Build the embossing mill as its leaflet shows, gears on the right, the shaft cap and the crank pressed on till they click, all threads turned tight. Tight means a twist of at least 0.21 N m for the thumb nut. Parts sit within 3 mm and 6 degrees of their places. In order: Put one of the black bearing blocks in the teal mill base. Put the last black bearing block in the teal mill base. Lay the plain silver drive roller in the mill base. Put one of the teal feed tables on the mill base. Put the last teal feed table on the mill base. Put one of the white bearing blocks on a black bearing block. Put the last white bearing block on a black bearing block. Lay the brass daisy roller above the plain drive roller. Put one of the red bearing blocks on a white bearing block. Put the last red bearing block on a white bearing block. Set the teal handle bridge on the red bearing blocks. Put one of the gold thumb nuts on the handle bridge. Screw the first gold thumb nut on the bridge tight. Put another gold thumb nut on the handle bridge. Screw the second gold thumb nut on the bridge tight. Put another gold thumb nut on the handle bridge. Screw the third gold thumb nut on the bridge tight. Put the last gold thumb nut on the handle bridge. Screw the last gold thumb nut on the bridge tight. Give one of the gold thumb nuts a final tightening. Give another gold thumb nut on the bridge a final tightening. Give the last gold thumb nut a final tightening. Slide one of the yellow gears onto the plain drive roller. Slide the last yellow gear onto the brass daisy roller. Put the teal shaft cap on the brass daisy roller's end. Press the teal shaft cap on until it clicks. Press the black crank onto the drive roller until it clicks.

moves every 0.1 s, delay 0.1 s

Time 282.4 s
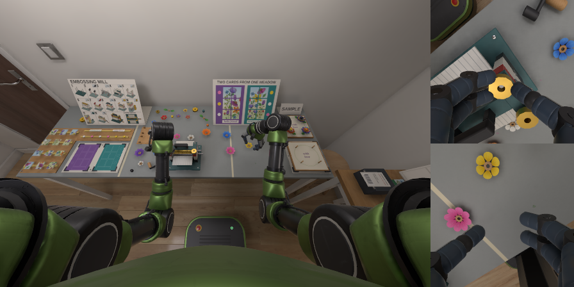C558 R547667353500600500583500445039t500472646i512527647m488528647e555653268 L435666343500600499434501575017t500518643i512485646m488484645e443655257 E500557

Lt500473486i500524489m500522490
hold
hold
L499499498500509501500m500522490
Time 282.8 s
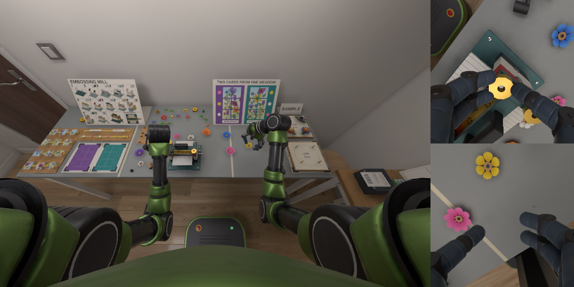C558 R547667353500600500583500445039t500472646i512527647m488528647e555653268 L435666343501600500440500580016t500518643i512485646m488484645e443656256 E500557

L499499498500517501500
L499499498500524500500
L498499499500524500500
L498499499500518500500
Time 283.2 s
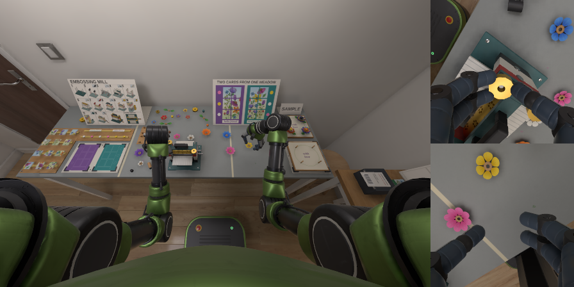C558 R547667353500600500583500445039t500472646i512527647m488528647e555653268 L435666343500600500458500591016t500518643i512485646m488484645e442656254 E500557

hold
hold
hold
hold
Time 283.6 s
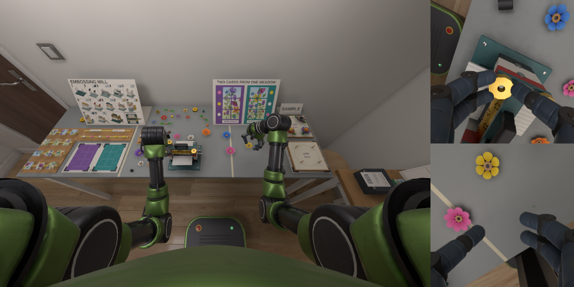C558 R547667353500600500583500445039t500472646i512527647m488528647e555653268 L435666344500600500466500594017t500518643i512485646m488484645e442656254 E500557

L499498499t500480491i500518492m500517493
L500498499t500493498i500506498m500506498
Lt500501500i500499500m500499500
L500498499500499500500t500502500i500498500m500498500
L500499499500490500500t500502500i500498500m500498500
L500500499500479500500
L500500499500465500500
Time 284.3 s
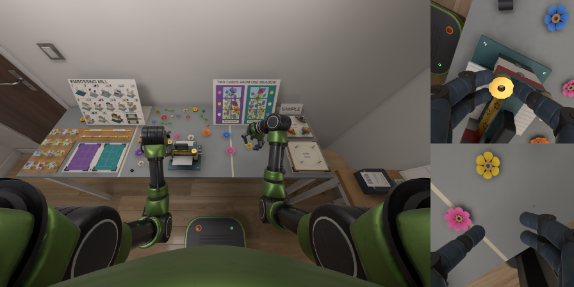C558 R547667353500600500583500445039t500472646i512527647m488528647e555653268 L435665344500600500461500592023t500521644i512482646m488481646e443656255 E500557

L500500499500455500500
L500500499500454500500
L500499499501461501500t500500502i500503501m500502501
L500499499500474501500t500503502i500499501m500503501
